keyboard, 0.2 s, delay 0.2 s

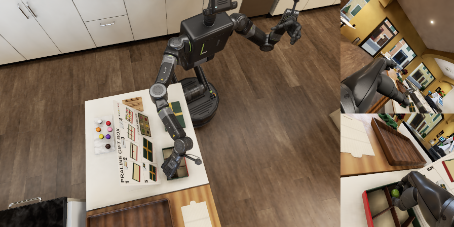R -31 1066 154, -5 100 -6, -60 -8 -79, 13, tips 14 27 124, 15 66 126, 6 45 65, -10 42 57, -22 41 52. L 542 708 781, -84 -5 -54, -53 25 81, 96, tips 15 12 123, 21 -106 124, 4 -106 125, -13 -107 122, -28 -104 102. Base. Camera 1940, -3 90 43, 100 4 0

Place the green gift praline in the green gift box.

R> r2 z5 thumb 0 -2 0 index 0 1 0
